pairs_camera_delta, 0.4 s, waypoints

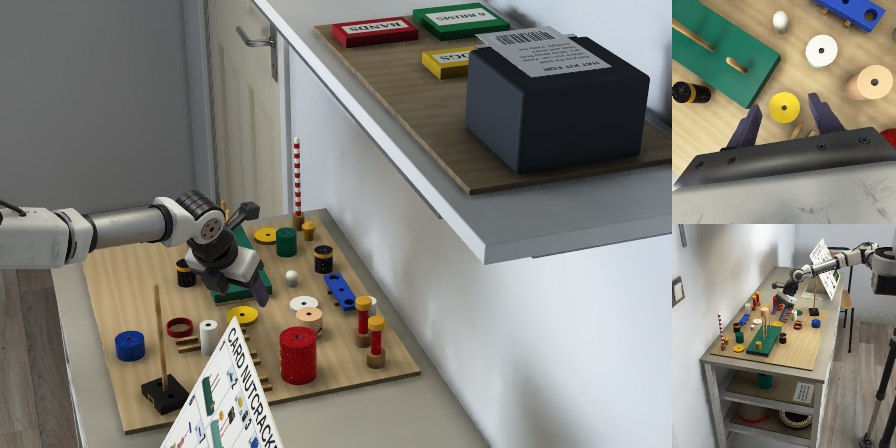R -154 113 1842, 23 55 80, 89 21 -40, 66. Base. Camera 1044, -1 -88 -48

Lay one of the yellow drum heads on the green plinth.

position x=-2 y=+30 z=+21 rotation rx=+0.1 ry=+0.2 rz=+0.1 | base forward=+0 left=+0 turn_left=+0.0
